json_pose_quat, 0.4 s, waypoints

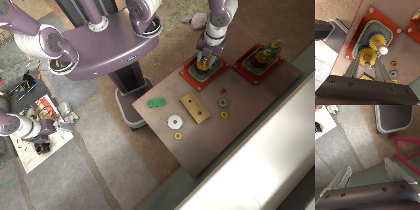R 284 -362 861, 0 0 -100, 0 100 0, 94. L 282 354 921, 1 0 -100, 81 58 1, 42. Base. Camera 567 42 1453, -34 7 -94, 42 91 -8
{"right": {"position": [0.284, -0.362, 0.861], "rotation": [0.001, 0.000, -1.000, 0.000], "gripper": 0.094}, "left": {"position": [0.282, 0.354, 0.921], "rotation": [0.003, 0.456, 0.890, 0.002], "gripper": 0.042}, "base": [0.000, 0.000, 0.000]}

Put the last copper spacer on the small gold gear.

{"right": {"position": [0.283, -0.362, 0.861], "rotation": [0.001, 0.000, -1.000, -0.001]}, "left": {"position": [0.318, 0.366, 0.963], "rotation": [0.003, 0.446, 0.895, 0.003]}}
